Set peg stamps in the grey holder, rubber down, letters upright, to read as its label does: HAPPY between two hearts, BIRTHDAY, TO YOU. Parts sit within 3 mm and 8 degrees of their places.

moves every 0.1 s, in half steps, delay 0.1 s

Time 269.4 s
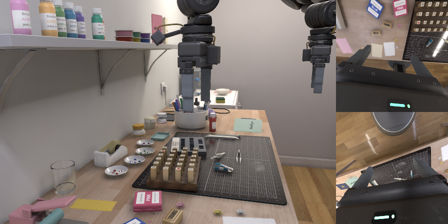C513 R612534459500600500459500409110e619451520 L515531395500600500540500592110e552452346

hold
R500494500 L500494500
R500482500e500482500 L500480500e500482500
R500464500e500464500 L500464500e500464500
R502450500e502452500 L502448500e502452500
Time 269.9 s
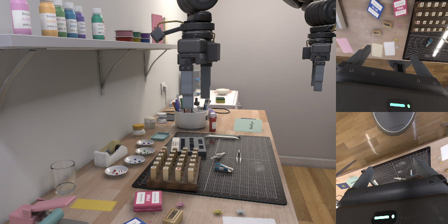C513 R612531459500600500459500409110e619450520 L515528395500600500540500592110e552451346

R502446500e504452500 L502446500e502452502
R500448500e504452500 L500448500e502452500
R500454500e500454500 L500456500e500456500
R500462500e496458500 L500464500e498458498
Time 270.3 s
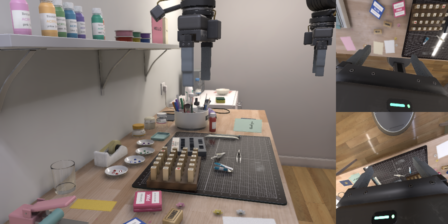C513 R612520459500600500459500409110e620440520 L515517395500600500540500592110e553441346

R500474500e492468498 L500476500e496468498
hold
R500500500
hold
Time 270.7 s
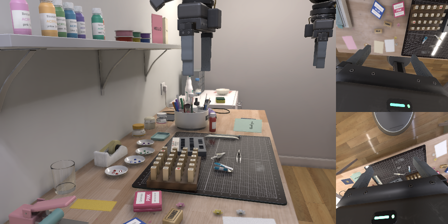C513 R612516459500600500459500409110e619433520 L515514395500600500540500592110e552434346

hold
hold
hold
B505500508
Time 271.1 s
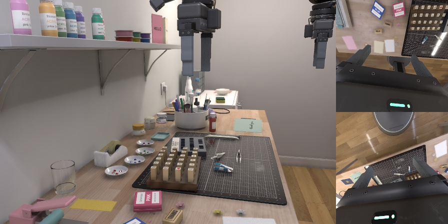C513 R612516459500600500459500409110e619434520 L515513395500600500540500592110e552434346

B515500522
L496502498 B525501539
R490502498 B534502553
L492504494 B541502561
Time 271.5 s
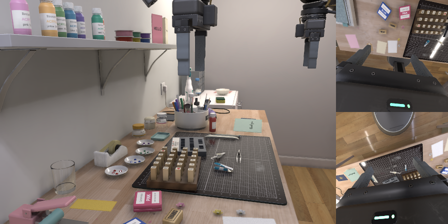C513 R601516457499600500467500406110e607433518 L510513385500600500532500595110e551434341

B545503565
B544503567
B541503563
R504498498 B536502554
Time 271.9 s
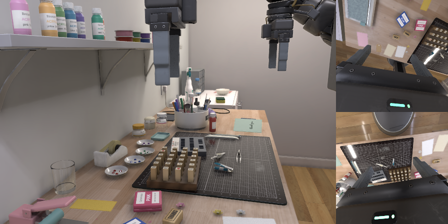C513 R574516447500600500487500401110e568434509 L499513358500600500513500599110e549434324

B528501542
B518501527
R506498504 L506496506 B508500512
R508498506 L506496506
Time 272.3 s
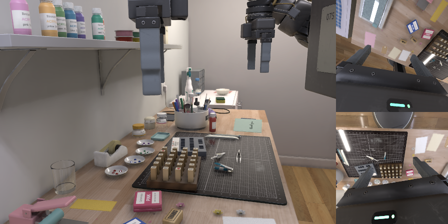C513 R559516439500600500498500400110e544434498 L495514342500600500501500600110e549434312

L504496506
hold
hold
hold
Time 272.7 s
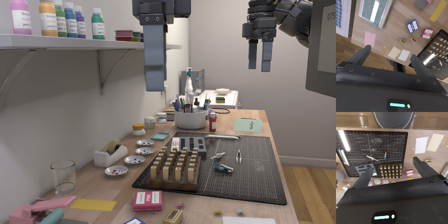C513 R561516440500600500498500400110e544434498 L495513344500600500502500600110e549434313

hold
hold
hold
hold
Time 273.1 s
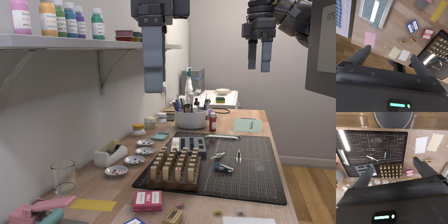C513 R561516439500600500498500400110e543434498 L495513343500600500502500600110e549434312

hold
R496502502500506500460
R490506506500514500460e508492508
R470516515500526500460e508494518
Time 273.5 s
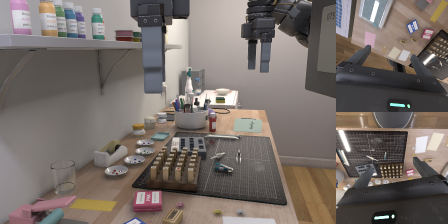C513 R560516440500600500495500400104e543434498 L495513343500600500502500600110e549434312

R450524523500538500460e503506526
R433534529500548500460e499514532
R421542536500552500460e495524534
R413548540500554500470e487536536
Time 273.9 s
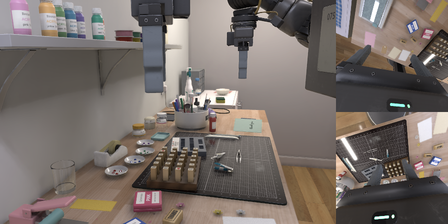C513 R549522444500600500468500405047e544434503 L495513343500600500502500600110e549434312

R413550540500554502500e483544532
R413550540500554502500e490530522
R413550538500554502500e490528518
R413550538500554502500e486536516
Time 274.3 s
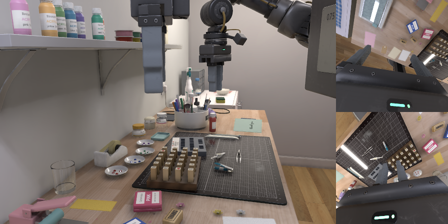C513 R531532453500600500435500424024e542442509 L495513343500600500502500600110e549435312

R415554538500554500500
R417558538500554500500
R417560538500556502500
R421562536500554502500
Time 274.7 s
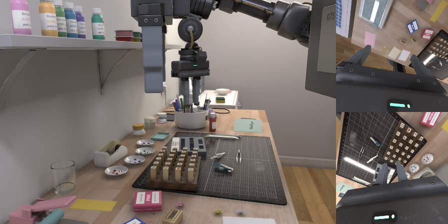C513 R514544460501600500411501454024e538451512 L495513343500600500502500600110e549434312

R425562532500554502500
R433566527500554502500
R442564523500552502500
R456560519500548502500
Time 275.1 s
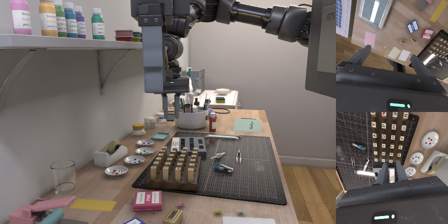C513 R500557467500600500400500491024e534462513 L495513343500600500502500600110e549434312

R468552513500540500500
R482540506500528500500
R492528502500516502500
R498516500500508502500
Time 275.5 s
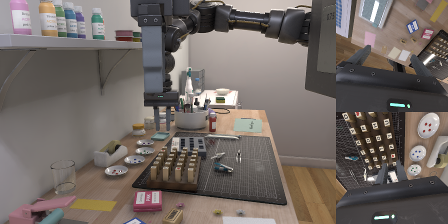C513 R494567470501600500401501516024e531471511 L495513343500600500502500600110e549434312

R500506498
hold
hold
R500500500
hold
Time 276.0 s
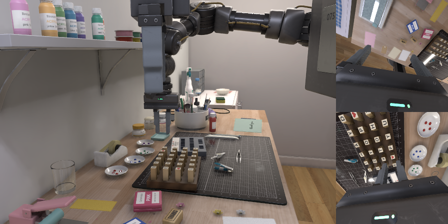C513 R494568470500600500402500518024e531473511 L495513343500600500502500600110e549434312

hold
R500508500
R500518502
R498538502
R496552502
R498554502
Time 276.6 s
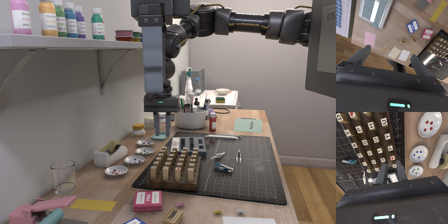C513 R493572470500600500402500518024e530476511 L495513343500600500502500600110e549434312

R500542502
R502524502
R500510500
R500504500
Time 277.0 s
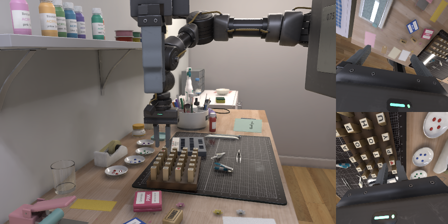C513 R493581470500600500402500518024e529482510 L495513343500600500502500600110e549434312

hold
hold
hold
R500516500
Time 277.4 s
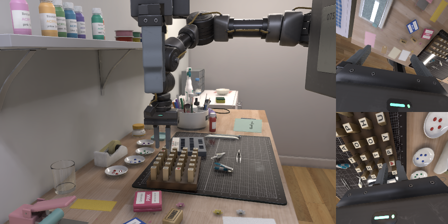C513 R493581470500600500402500518024e529482510 L495513343500600500502500600110e549434312

R500532502
R500540502
R500536502
R502524500
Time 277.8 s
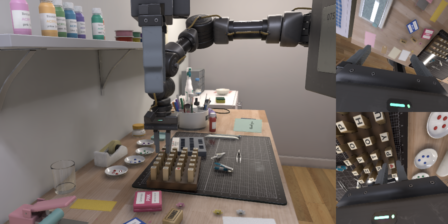C513 R493586470500600500402500518024e529486509 L495513343500600500502500600110e549434312

R500510500500500500486
hold
hold
hold
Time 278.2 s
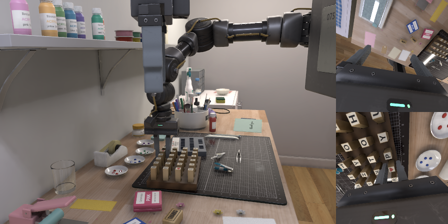C513 R493590471500600500402500518021e529488508 L495513343500600500502500600110e549434312

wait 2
R500500500500500500496
R500496500500500500505
R502490498
R502474500
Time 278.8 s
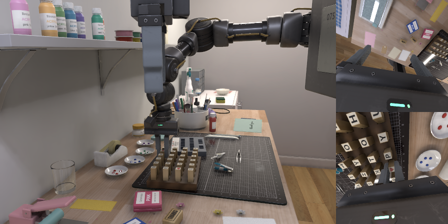C513 R493589471500600500402500518014e529488508 L495513343500600500502500600110e549434312

R500460500500504500500
R500448500500520500500
R502444502500542500500
R504446510500570500500
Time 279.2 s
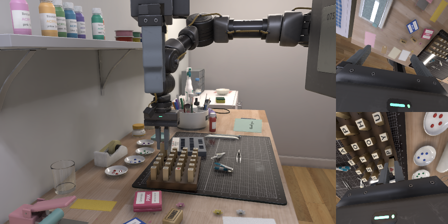C513 R493581470500600500404500527014e529483510 L495513343500600500502500600110e549434312

R510450518500592500500
R519460532500606500500e517482540
R525472539500608498500e519480542
R529486545500608498500e523488550
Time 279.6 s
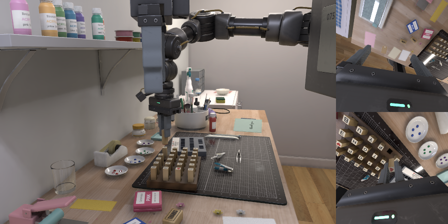C513 R496572475500600500440500580014e532479517 L495513343500600500502500600110e549434312

R529494547500608500500e525490549
R529498549500608500500e527496551
R529500549500608500500e527506549
R531502549500608498500e527496543
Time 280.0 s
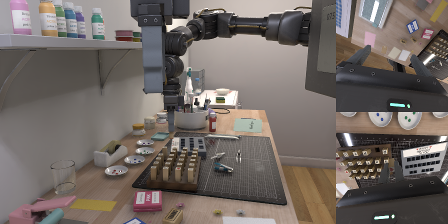C513 R502570485500600500512500599014e537477527 L495513343500600500502500600110e549434312

R531500547500608498500e529494543
R529500547500608500500e531502545
R527502545500608500500e531514545
R525506541500610498500e527508535
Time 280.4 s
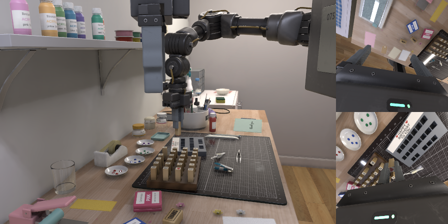C513 R508570494500600500577500564014e543477536 L495513343500600500502500600110e549434312

R521510534500606498500e521498526
R512512522500586500500e512500514
R506512510500560500500
R504510504500532500500
